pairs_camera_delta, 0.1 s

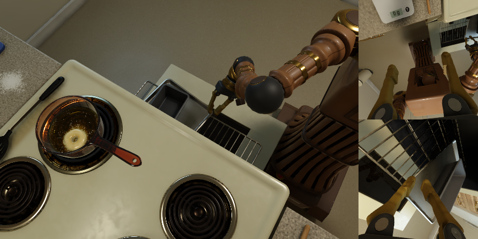R 137 -37 1027, -43 72 54, -89 -23 -40, 15. L 430 105 386, 4 40 92, -84 -49 25, 100. Camera 1019, -3 -40 -92

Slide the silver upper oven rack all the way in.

R: position x=+43 y=-4 z=+9 rotation rx=-0.9 ry=-5.9 rz=-9.9 grip=-4 | L: position x=+0 y=+0 z=+0 rotation rx=-0.1 ry=-0.1 rz=+0.1
